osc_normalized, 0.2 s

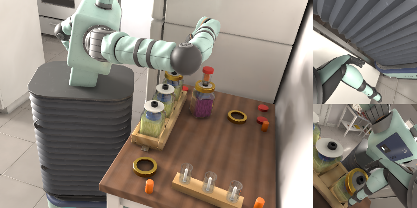R 354 -134 974, 0 0 -100, -97 25 1, 81, tips 13 -10 103, 18 89 104, 3 89 105. L 53 285 513, 0 0 -100, -65 76 0, 81, tips 13 10 103, 18 -89 104, 3 -89 105. Base. Camera 183 -1212 1521, 8 83 -55, 100 -5 8

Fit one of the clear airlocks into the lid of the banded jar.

[0.001, 0.003, 0.000, -0.001, -0.011, 0.646, -1.00, 0.000, 0.000, 0.000, 0.000, 0.000, 0.000, 0.000, 0.000, 0.000, 0.000, 0.000, 0.000, 0.000, 0.000, 0.000, -1.00, 0.000, 0.000, 0.000, 0.000, 0.000, 0.000, 0.000, 0.000, 0.000, 0.000, 0.000, 0.000]
